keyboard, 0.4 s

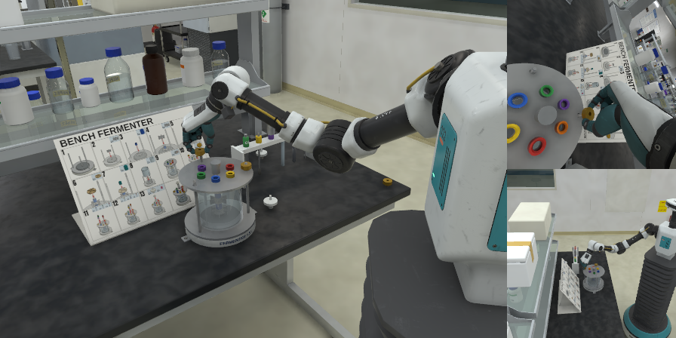R -168 499 1082, -2 97 22, -100 0 -8, 12, tips 15 27 124, 16 65 125, 7 45 63, -10 43 56, -22 42 50. Base. Camera 710, -2 46 89, 100 4 0

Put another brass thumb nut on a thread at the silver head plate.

> d1 f8 s1 x12
